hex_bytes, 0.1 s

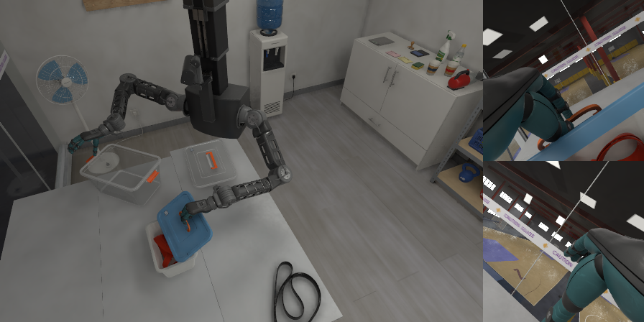R -826 968 1084, -51 74 -44, -53 -67 -51, 96, tips 15 -12 123, 21 106 124, 4 106 125, -13 107 122. L -294 1121 783, -59 79 -18, 71 61 34, 2, tips 16 -36 124, 22 -54 125, 5 -52 125, -13 -51 121. Base. Camera 2159, -2 70 72, 100 3 0

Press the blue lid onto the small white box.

80080080080080080000080080080080080080080080080080080080081974A8D4800800800FE7800800800800800800800800800800800800800800800
